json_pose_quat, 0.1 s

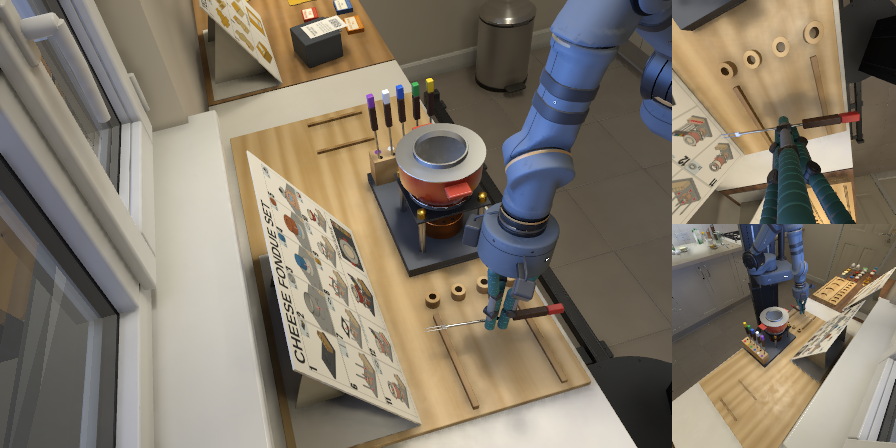R 416 110 883, 10 14 -98, -70 -69 -17, 8. Base. Camera 487 617 1662, 20 -65 -73, -98 -16 -13
{"arm": {"position": [0.416, 0.110, 0.883], "rotation": [0.086, -0.919, 0.384, -0.018], "gripper": 0.008}, "base": [0.000, 0.000, 0.000]}

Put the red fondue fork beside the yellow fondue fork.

{"arm": {"position": [0.416, 0.109, 0.922], "rotation": [0.128, -0.890, 0.438, 0.025], "gripper": 0.000}}
